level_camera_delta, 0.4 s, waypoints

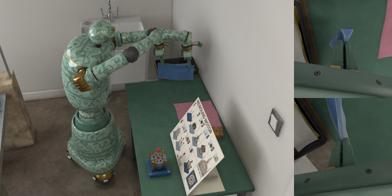R 78 1150 1770, 17 99 -2, -13 0 -99, 2. L 256 1151 1745, 17 98 -3, -14 0 -99, 2. Base. Camera 1335, -2 63 77, 100 2 0

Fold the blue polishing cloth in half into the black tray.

R500500503500500500502 L500500503500500500502 B493578479
